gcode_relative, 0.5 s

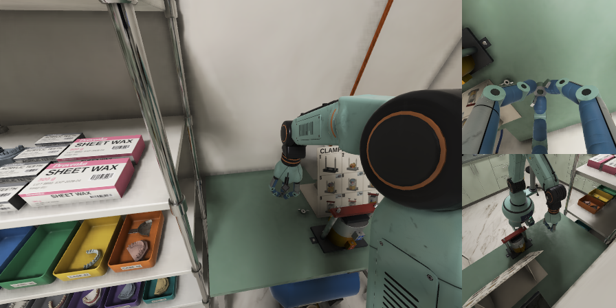R 449 -62 163, -4 -1 -100, 86 50 -4, 13, tips 0 -12 146, 13 10 144, -13 9 144. Base. Camera 59 196 663, 79 -13 -60, -16 -99 0

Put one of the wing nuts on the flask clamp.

G91 G1 X-74.3 Y-92.6 Z53.3 A-0.6 B0.1 C0.0 S0.1
M100 (index) 0.5 -1.2 0.0
